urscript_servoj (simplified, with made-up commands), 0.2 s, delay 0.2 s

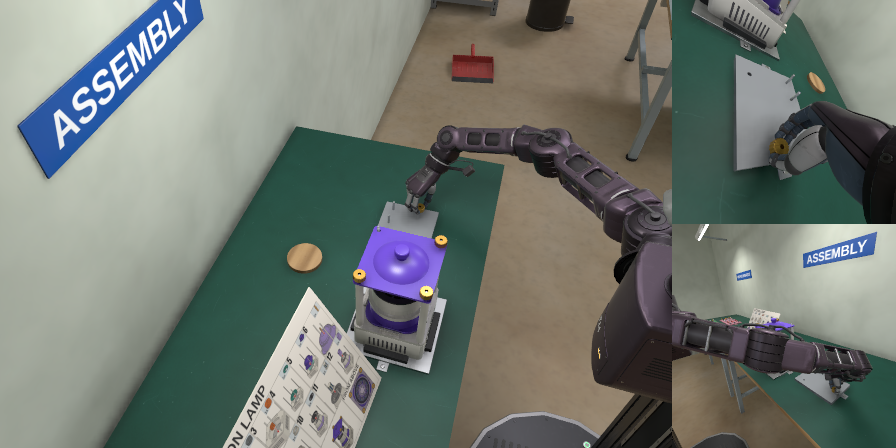R joints 75 59 -101 44 142 -60 -87, 522 -428 36, 0 0 -100, 62 79 0, 19, tips 13 23 104, 20 54 105, 5 55 105, -8 34 51, -17 33 46. Torso joints 647. Base. Camera 371 609 1124, 24 -62 -74, -95 -32 -3
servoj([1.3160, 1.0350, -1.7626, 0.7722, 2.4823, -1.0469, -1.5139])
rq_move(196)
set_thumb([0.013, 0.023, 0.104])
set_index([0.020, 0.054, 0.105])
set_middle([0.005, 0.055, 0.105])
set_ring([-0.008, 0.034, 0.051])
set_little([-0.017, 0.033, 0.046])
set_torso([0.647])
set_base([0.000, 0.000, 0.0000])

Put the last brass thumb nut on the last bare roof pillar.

servoj([1.3516, 1.0578, -1.7641, 0.8154, 2.4529, -1.0525, -1.4745])
rq_move(243)
set_thumb([0.014, 0.033, 0.102])
set_index([0.019, 0.050, 0.104])
set_middle([0.005, 0.050, 0.104])
set_ring([-0.008, 0.034, 0.049])
set_little([-0.017, 0.034, 0.044])
set_base([0.000, 0.000, -0.0001])
